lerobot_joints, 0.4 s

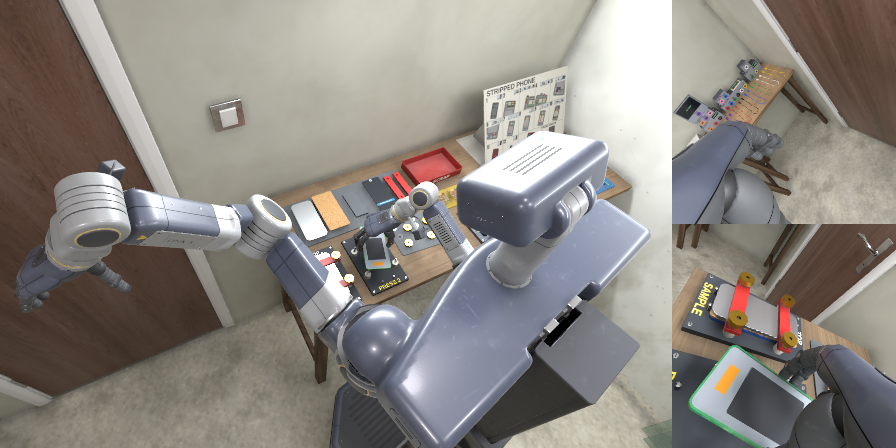R joints 41 8 -40 113 36 -95 -47, 396 -124 933, 0 0 -100, 54 84 0, 72, tips 15 3 124, 24 90 125, 6 90 125, -10 43 56, -22 42 51. L joints 10 107 44 73 -73 -107 -26, 423 528 1367, 0 0 -100, -59 -80 0, 96, tips 15 12 123, 21 -106 124, 4 -106 125, -13 -107 122, -28 -104 102. Torso joints 658. Base. Camera -26 409 1919, 45 -40 -80, -62 -79 4
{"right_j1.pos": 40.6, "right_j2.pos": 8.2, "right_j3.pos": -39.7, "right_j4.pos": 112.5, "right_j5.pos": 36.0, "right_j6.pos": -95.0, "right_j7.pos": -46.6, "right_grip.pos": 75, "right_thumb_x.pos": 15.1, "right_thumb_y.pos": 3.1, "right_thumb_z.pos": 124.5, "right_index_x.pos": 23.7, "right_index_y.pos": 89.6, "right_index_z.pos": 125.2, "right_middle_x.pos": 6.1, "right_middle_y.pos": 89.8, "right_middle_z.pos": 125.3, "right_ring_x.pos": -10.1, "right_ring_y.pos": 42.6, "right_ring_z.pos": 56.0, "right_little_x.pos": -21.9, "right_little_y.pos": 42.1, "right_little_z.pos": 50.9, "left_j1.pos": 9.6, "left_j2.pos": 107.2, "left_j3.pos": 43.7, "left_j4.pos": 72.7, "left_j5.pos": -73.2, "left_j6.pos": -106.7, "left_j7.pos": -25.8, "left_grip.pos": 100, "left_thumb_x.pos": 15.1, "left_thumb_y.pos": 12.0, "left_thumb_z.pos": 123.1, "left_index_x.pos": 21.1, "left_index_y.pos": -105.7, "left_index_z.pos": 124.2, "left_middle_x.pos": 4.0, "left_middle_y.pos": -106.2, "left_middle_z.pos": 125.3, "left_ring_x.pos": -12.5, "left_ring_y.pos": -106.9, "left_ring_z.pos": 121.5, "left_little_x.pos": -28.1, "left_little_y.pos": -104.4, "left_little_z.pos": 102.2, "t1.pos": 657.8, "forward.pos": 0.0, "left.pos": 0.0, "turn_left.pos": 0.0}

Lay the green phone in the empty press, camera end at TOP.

{"right_j1.pos": 44.3, "right_j2.pos": 11.6, "right_j3.pos": -45.3, "right_j4.pos": 104.3, "right_j5.pos": 44.6, "right_j6.pos": -98.7, "right_j7.pos": -64.2, "right_grip.pos": 59, "right_thumb_x.pos": 15.0, "right_thumb_y.pos": 14.5, "right_thumb_z.pos": 124.7, "right_index_x.pos": 22.8, "right_index_y.pos": 83.7, "right_index_z.pos": 125.5, "right_middle_x.pos": 6.0, "right_middle_y.pos": 84.0, "right_middle_z.pos": 125.0, "right_ring_x.pos": -10.6, "right_ring_y.pos": 42.1, "right_ring_z.pos": 56.6, "right_little_x.pos": -21.5, "right_little_y.pos": 42.1, "right_little_z.pos": 50.8, "left_j1.pos": 9.7, "left_j2.pos": 107.2, "left_j3.pos": 43.7, "left_j4.pos": 72.7, "left_j5.pos": -73.2, "left_j6.pos": -106.7, "left_j7.pos": -25.9, "left_grip.pos": 100, "left_thumb_x.pos": 15.1, "left_thumb_y.pos": 12.0, "left_thumb_z.pos": 123.1, "left_index_x.pos": 21.1, "left_index_y.pos": -105.7, "left_index_z.pos": 124.2, "left_middle_x.pos": 4.0, "left_middle_y.pos": -106.2, "left_middle_z.pos": 125.3, "left_ring_x.pos": -12.5, "left_ring_y.pos": -106.9, "left_ring_z.pos": 121.5, "left_little_x.pos": -28.1, "left_little_y.pos": -104.4, "left_little_z.pos": 102.2, "t1.pos": 657.5, "forward.pos": 0.0, "left.pos": 0.0, "turn_left.pos": 0.0}
